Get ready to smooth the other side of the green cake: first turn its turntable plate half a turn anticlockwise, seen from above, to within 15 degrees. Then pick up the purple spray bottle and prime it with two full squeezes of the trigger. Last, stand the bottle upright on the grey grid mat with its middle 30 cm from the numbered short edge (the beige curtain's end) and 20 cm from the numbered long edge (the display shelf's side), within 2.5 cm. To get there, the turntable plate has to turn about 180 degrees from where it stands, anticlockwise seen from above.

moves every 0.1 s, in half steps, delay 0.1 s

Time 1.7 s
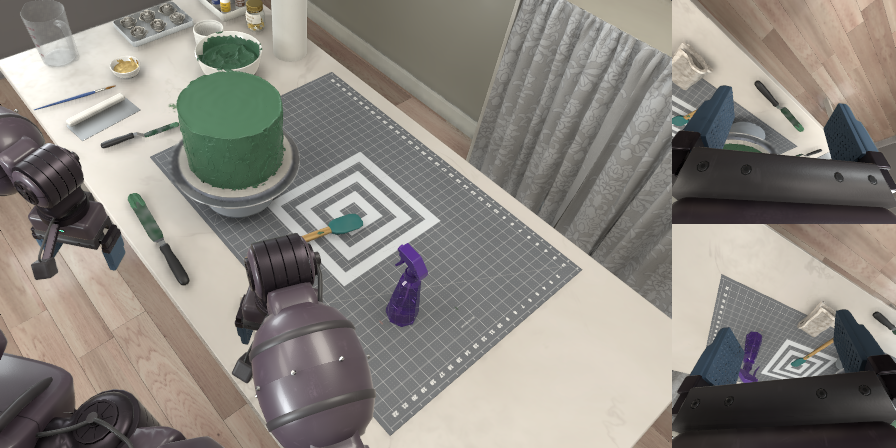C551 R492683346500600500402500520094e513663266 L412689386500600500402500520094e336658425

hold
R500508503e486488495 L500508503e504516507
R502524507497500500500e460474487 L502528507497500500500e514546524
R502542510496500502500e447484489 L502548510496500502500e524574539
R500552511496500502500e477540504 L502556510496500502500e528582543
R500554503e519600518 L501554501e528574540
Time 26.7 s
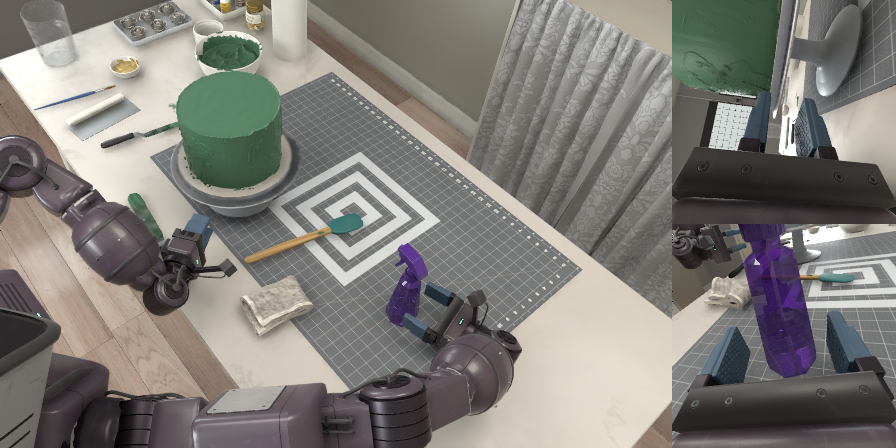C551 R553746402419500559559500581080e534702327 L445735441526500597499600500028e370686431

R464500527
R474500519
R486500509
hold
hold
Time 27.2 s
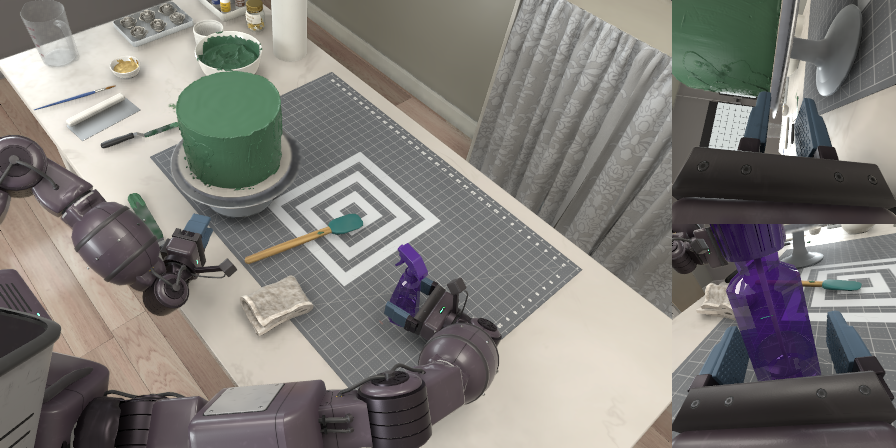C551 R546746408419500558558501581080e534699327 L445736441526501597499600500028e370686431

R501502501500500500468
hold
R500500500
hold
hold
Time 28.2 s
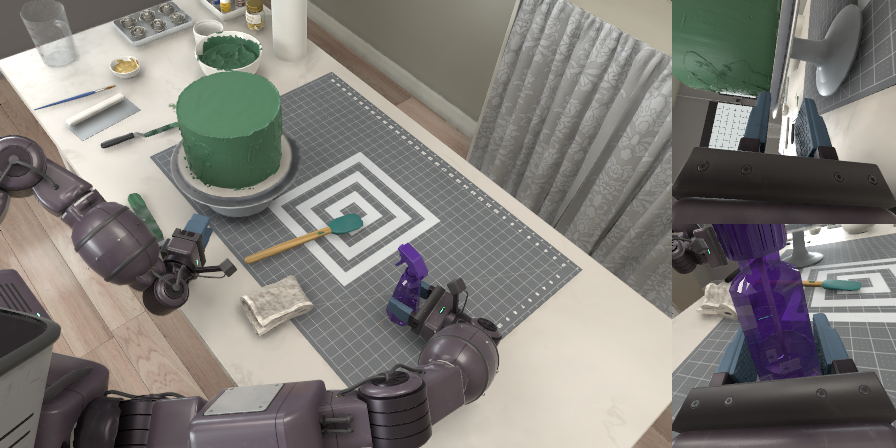C551 R546746408419500558558501581056e534699327 L445736440526501596500600499028e370686431

R486456506499504499500 L514484494480516484500
R478452509499508499500 L518484492475520480500
R465454517500514500500 L522484491469524477500
R454456523501520501500e475432485 L525480491465526476540
R444458527503524500500 L525476488465528473540
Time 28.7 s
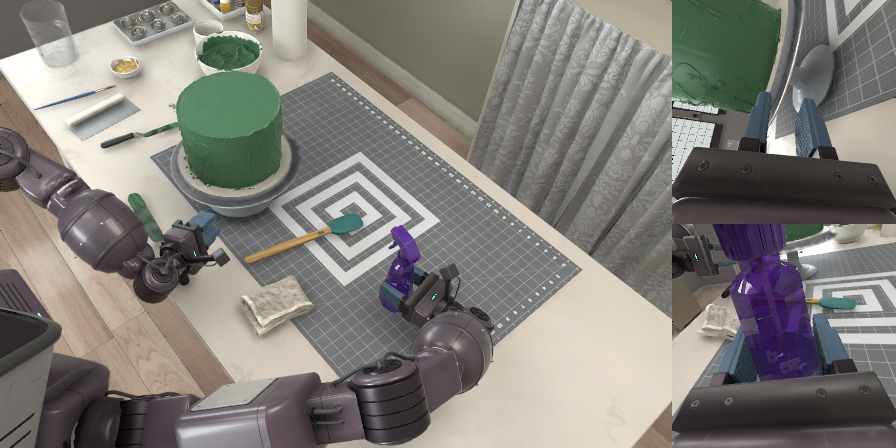C551 R540735411424500565565501576055e530687326 L450731438545516588515596475028e362686435

R443464529501526499500 L526478486464530472540
R439474530500526500500 L528480488462530473539
R437478532500526500500 L528480488462528473500
R436480531500528500500 L528480488464528472500
R436482531500528500500 L526480486464530472500
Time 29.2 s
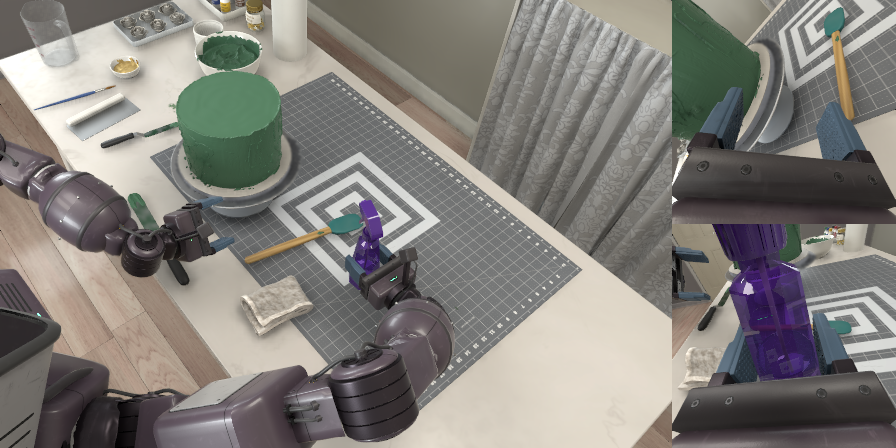C551 R524727419442500582582501558055e523671322 L458725435571528565526575439076e350690440

R436486531501528501500 L525480488465530473500
R439490530503528500500 L527478489465528473500
R442492528500526500500 L528474488464528472500
R446492526500524500500 L527470489464530472500
R453494521500520500500 L524464492464530472500
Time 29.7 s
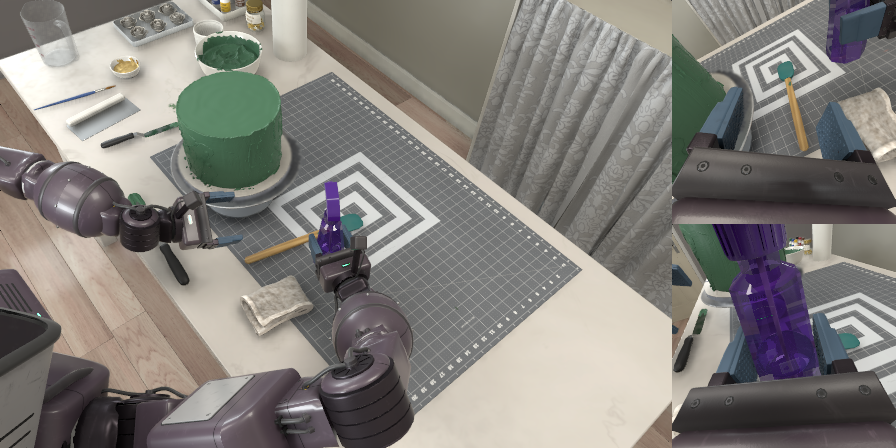C551 R507724427465501594594500535055e520667318 L465719431591524533521542412076e341700444

R462496517500516500500 L527462492462528473500
R472496512500514500500 L529460492464528474500
R481498509501510501500 L534460493468526476500
R489500506 L544464494474520478500
L552474494480516484500
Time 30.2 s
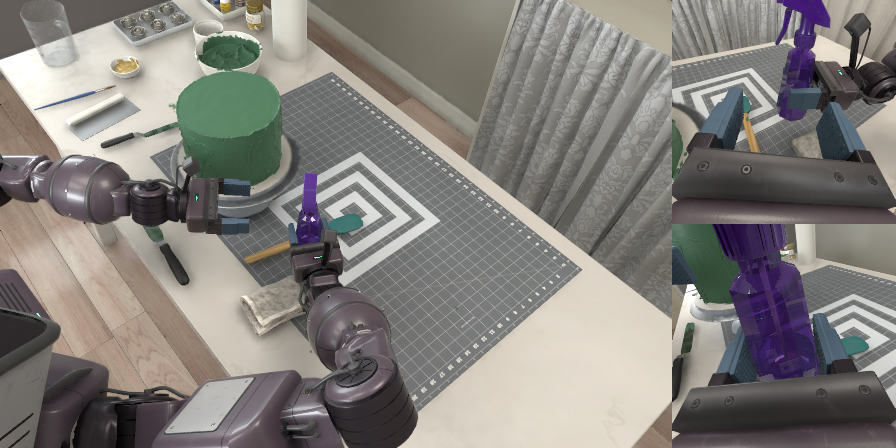C551 R498724430477501597597501523055e522669318 L473708429600507504503508400076e341710445

L551484495488510489500
L538492497494504495500
L520498499
L506500500
hold
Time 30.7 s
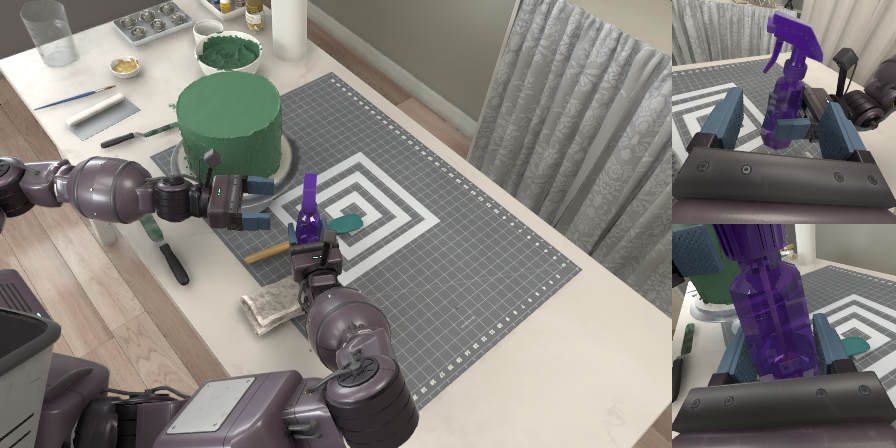C551 R498724431477500597597501523055e522670318 L483705429600500497497500400076e351713442

hold
L521500498
L544498497503498500500
L559498495
L559500498
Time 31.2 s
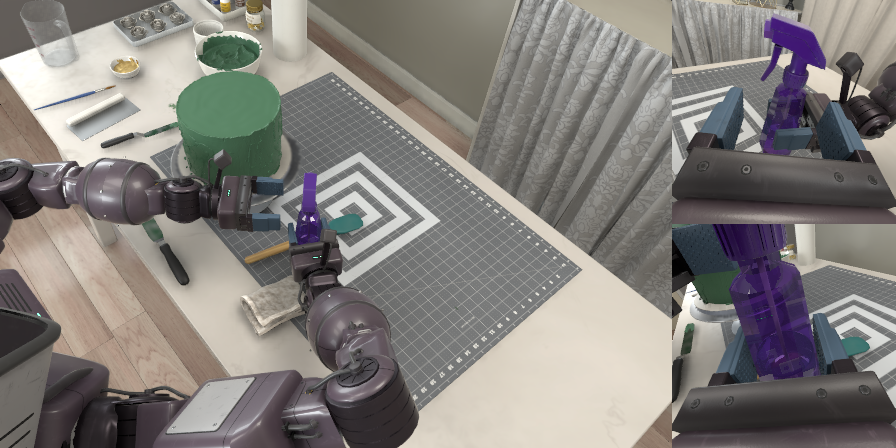C551 R498724431477500597597501523055e522670318 L489705428600500498498501400076e356713441

L559500498
L557500498500498500500
L547500497
L534500499500498500481
L518500498
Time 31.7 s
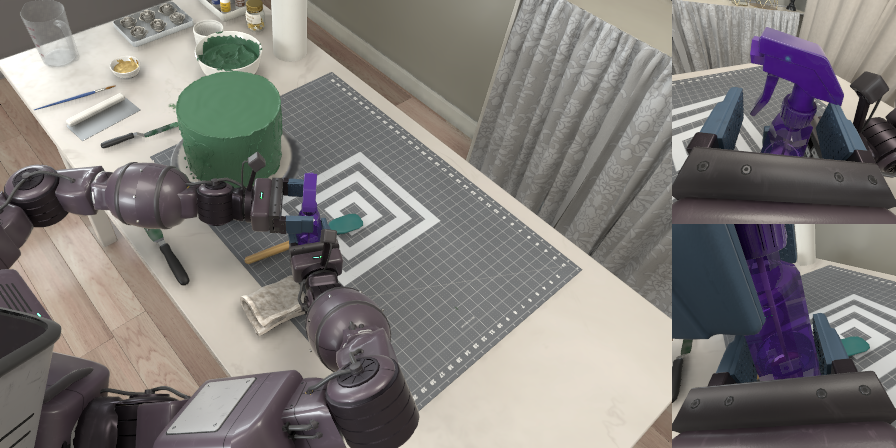C551 R498724431477500597597501523055e522670318 L504705428600500499499501400076e370710435

L506500497500500500475
L498500496
L498500496500500500481
L499500499
L499500499503500500478
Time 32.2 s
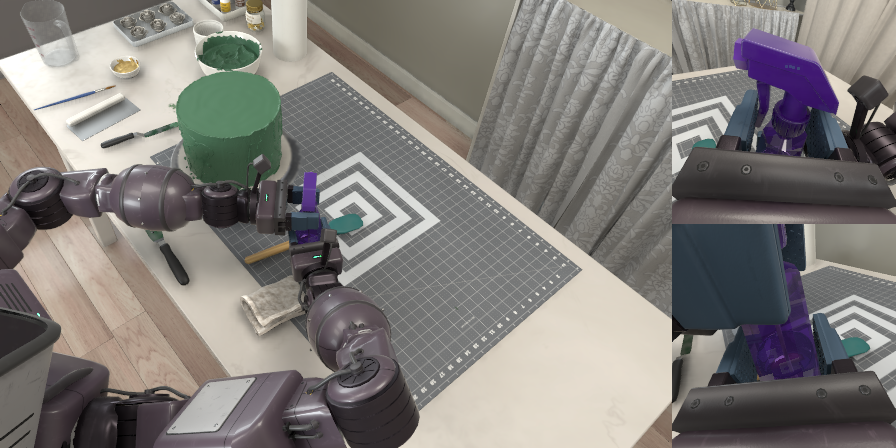C551 R498724431477500597597501523055e523670319 L505705426600500498498500400050e373710434

hold
R500500497 L500500500
hold
hold
hold
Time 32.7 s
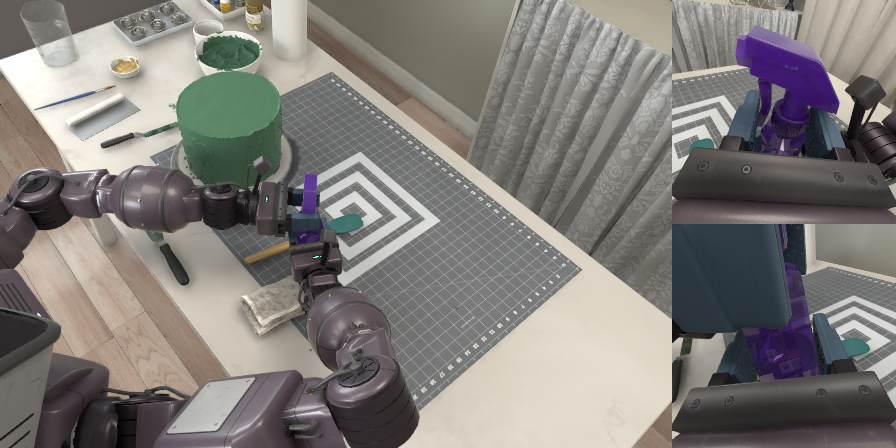C551 R498723431477500597597500523055e523670319 L505705425600500498498500400046e373710433

hold
hold
hold
L499500507503498500510
L499500510
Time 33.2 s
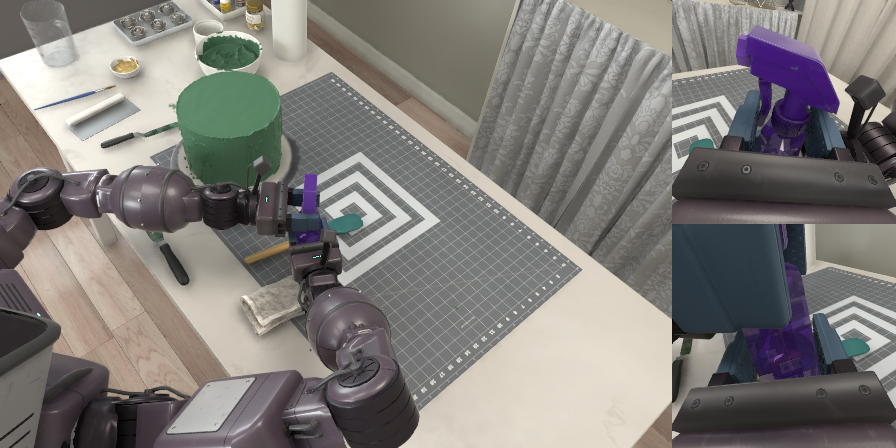C551 R498723431477500597597500523055e523670319 L505705425600500498498500400046e373710433

L499498513
L499500507503500500510
L497500509
L499500504
hold
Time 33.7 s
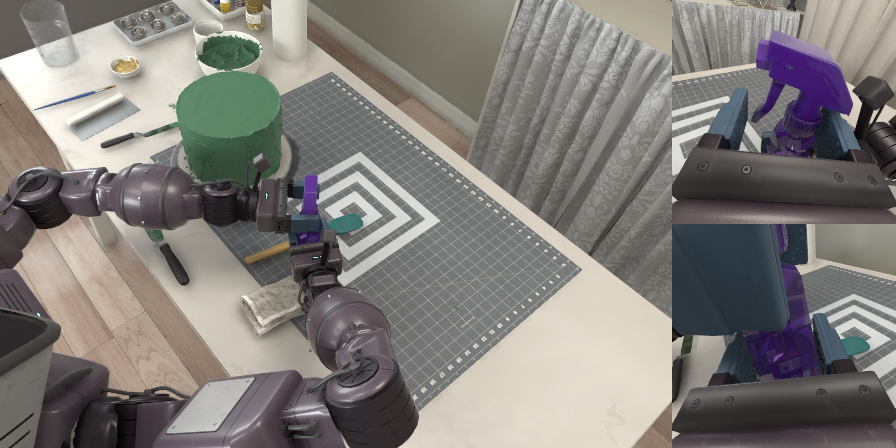C551 R498724431477501597597501523055e522670318 L505705427600500499499501400068e373710434

hold
L499500499500500500490
L500500497500500500483
L500500494
L500500494500500500477
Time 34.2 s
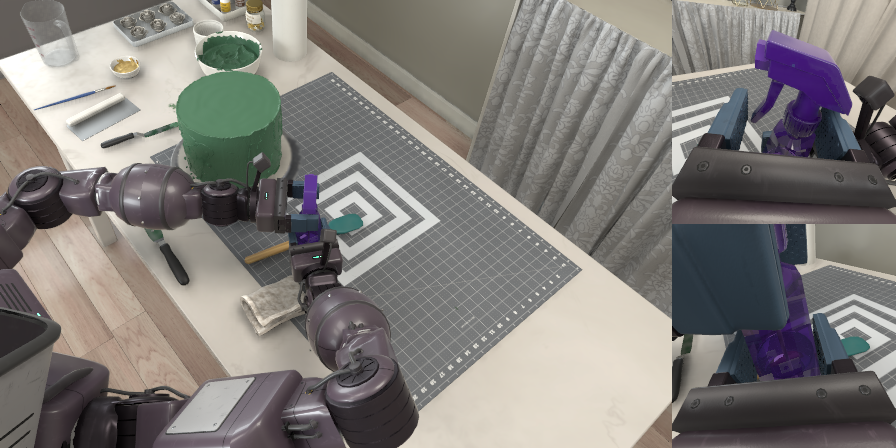C551 R498724431477500597597501523055e522670318 L505705427600500499499501400068e372710434

L500500494
L499500499503500500470
L499500501
R498500496499500499500 L500500503503498500500
hold
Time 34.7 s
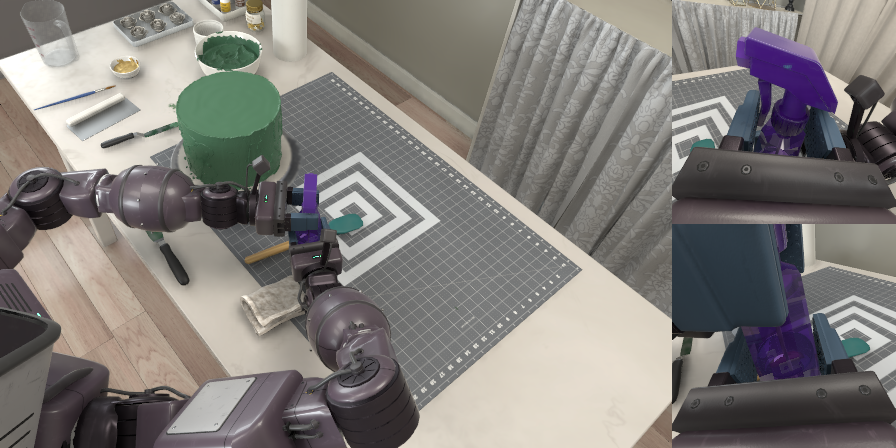C551 R498724431477500597597501523055e523670319 L505705425600500498498500400047e373710434

L500500503
hold
hold
hold
hold
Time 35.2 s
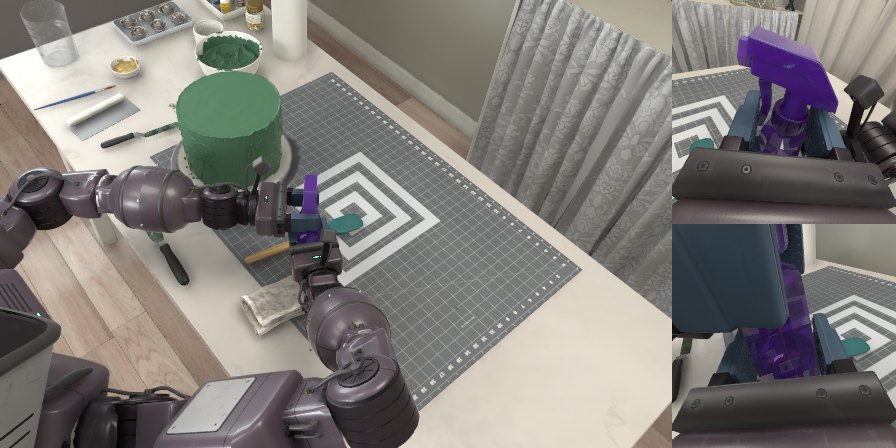C551 R498724431477500597597500523055e522670319 L505705425600500498498500400046e373711434

L500500508503500500510
L500500511
L500500514
L499500516504498501529
L499500510
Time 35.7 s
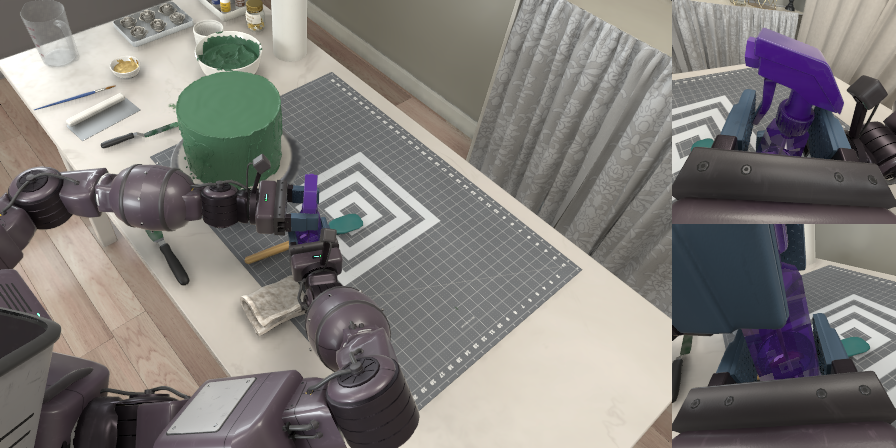C551 R498724431477501597597501523055e522670319 L505705427600500498498500400062e372710434

L501498501
L501500499501500499500
L500500500
hold
hold
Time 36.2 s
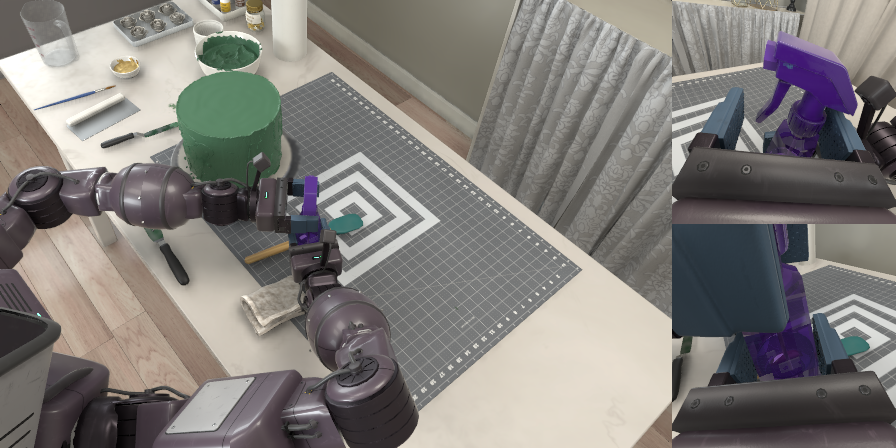C551 R498724430477501597597500523055e522670318 L505705428600500498498501400075e372710434

R500498500
hold
L489500500
L466500501
L441500502e444518527
